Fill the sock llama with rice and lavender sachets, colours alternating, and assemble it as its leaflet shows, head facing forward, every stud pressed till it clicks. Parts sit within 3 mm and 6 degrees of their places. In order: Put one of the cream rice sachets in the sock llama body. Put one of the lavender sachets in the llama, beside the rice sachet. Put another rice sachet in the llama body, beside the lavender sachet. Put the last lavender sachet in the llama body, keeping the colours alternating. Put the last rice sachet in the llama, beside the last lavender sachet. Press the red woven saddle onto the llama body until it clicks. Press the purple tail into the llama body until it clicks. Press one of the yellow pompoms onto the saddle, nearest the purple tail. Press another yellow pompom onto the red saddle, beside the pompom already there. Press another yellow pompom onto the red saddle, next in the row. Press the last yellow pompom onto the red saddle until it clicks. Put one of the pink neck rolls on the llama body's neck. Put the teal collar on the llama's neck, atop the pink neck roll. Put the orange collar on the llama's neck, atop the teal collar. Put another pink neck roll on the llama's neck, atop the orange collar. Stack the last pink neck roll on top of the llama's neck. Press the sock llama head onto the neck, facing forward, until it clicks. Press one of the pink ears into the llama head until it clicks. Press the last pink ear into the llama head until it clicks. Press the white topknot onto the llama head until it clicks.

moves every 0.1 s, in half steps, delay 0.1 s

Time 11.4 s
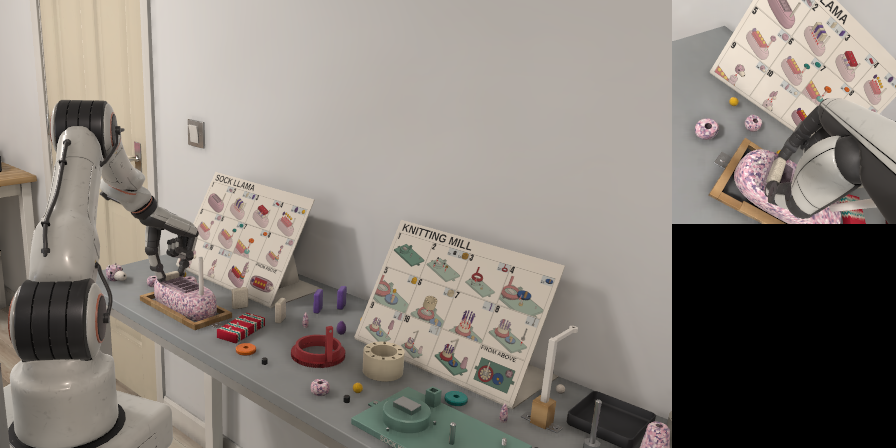C517 R402665670501600499570500571020t522538677i522596678m509564589r485561580l469560572e395557550

Ri500501500
Rt500498500i501502500
Rt500498500i500502500
Rt500494500i500505500m500499502r500499502l500499502
Rm500499508r500500505
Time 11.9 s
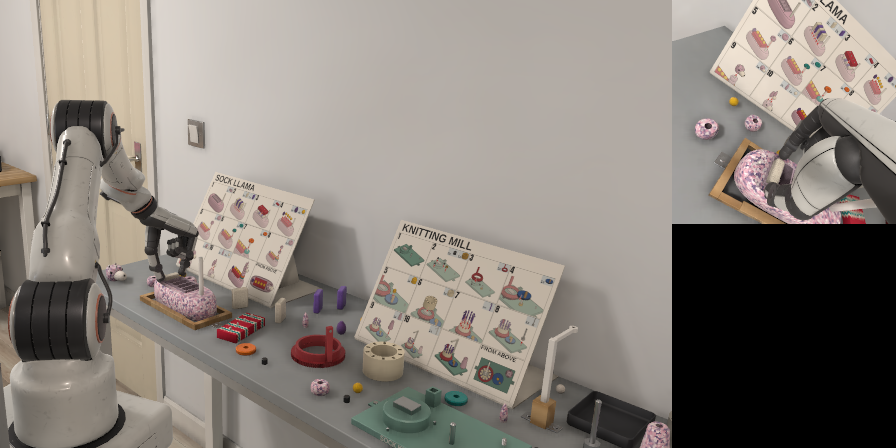C517 R402665670501600499570500571026t522535677i522600678m509563590r485561580l469559572e395557550

Rm500499508r500498505l501497507
Rt499498500i499500500m500500509r500497509l501498504
Rm500500508l501498507
Rm500500507r500499507l501499506
Rm500500503r500500503l501499506
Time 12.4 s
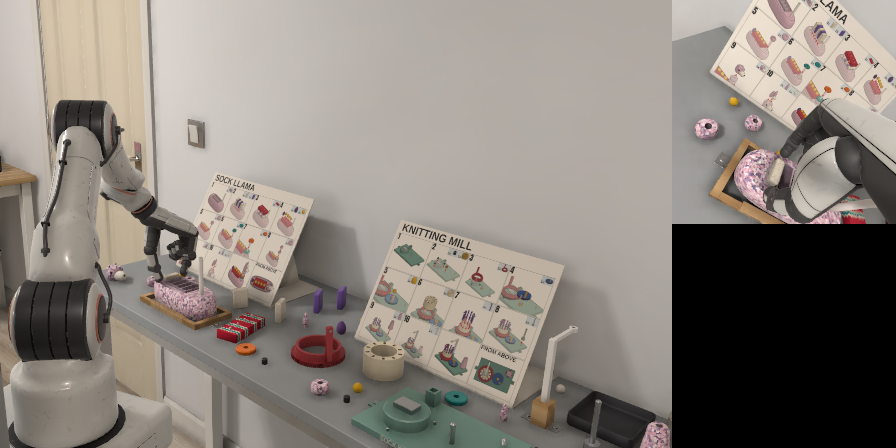C517 R402665670501600499570500571031t521530677i521603678m509562603r486557591l469556581e395557550

Rm500500502r500500503l501500503
hold
R500494497t500498500i500502500
R500472497501494502500t500492500i500508500
R503446495501488502500t500492500
R519426485500484500500
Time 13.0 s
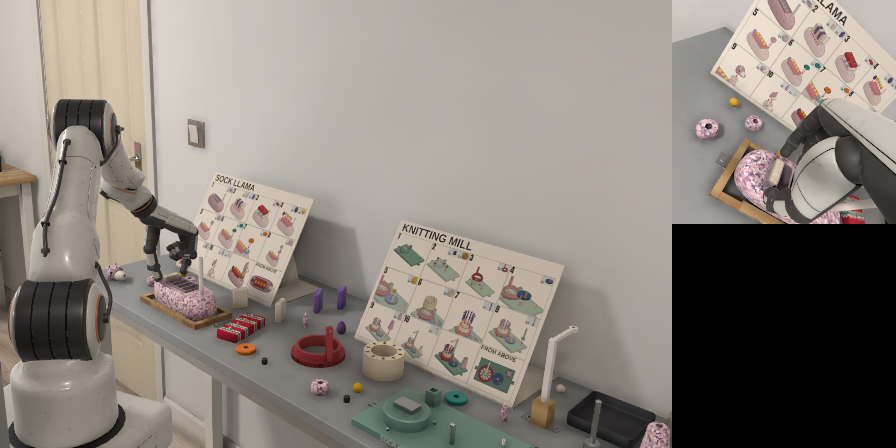C517 R402662670500600500568500573038t521526677i521608678m509562605r486557594l470556584e396554548

R535424470500482500500
R557452453500488503500
R573482437
R581502431
R581504431500500500500
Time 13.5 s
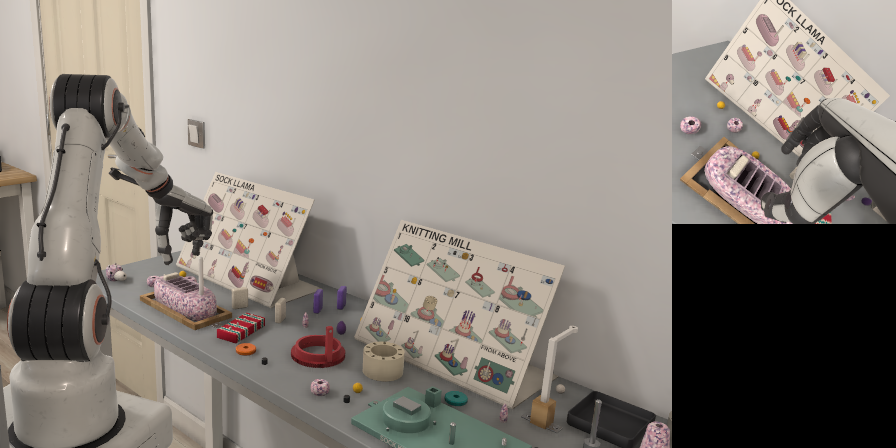C517 R416650658500600500560500580043t521522677i521611678m509562605r486557594l470556584e404542533

R584506436500498500500
R588506443
R595508456
R598510469500498500500
R600510488500490500500
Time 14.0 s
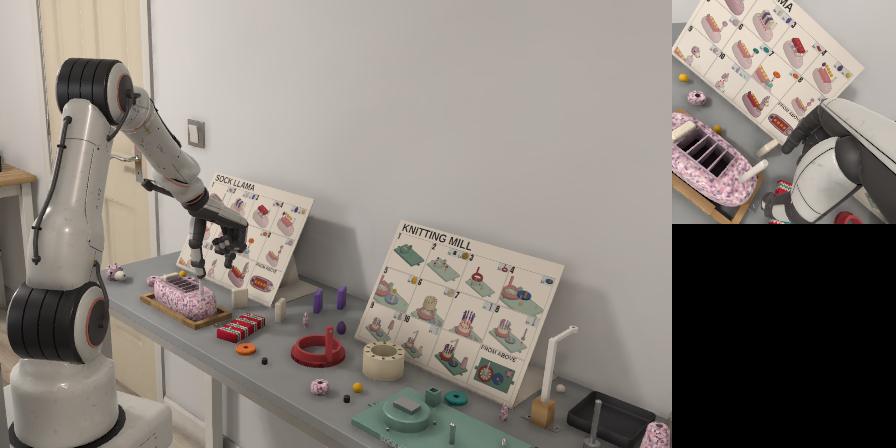C517 R440652644499600501559500581043t521522677i521611678m509562605r486557594l470556584e412538525

R601510502500484500500
R600510518500482500500
R599512529500484500500
R597512539502484499500
R595512543502484499500
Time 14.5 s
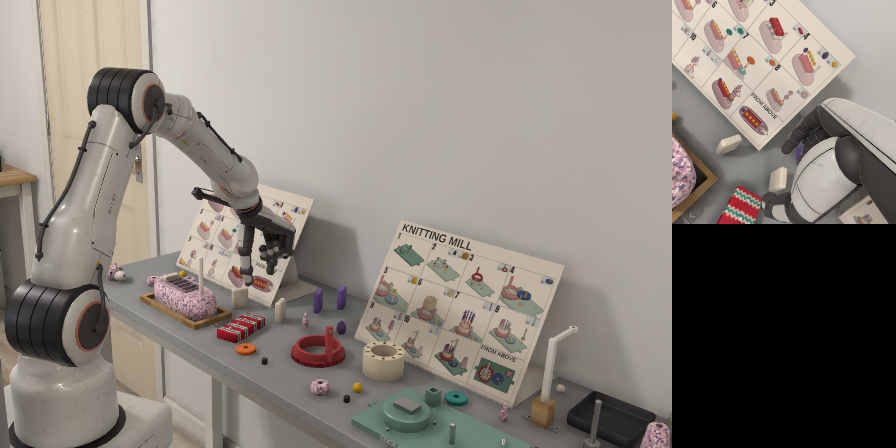C517 R467656648499600499546501589043t521522677i521611678m509562605r486557594l470556584e425545533

R592512542502484499500
R592514542503484498500
R588516540504484499500
R580522537504482499500
R550532524504482499500
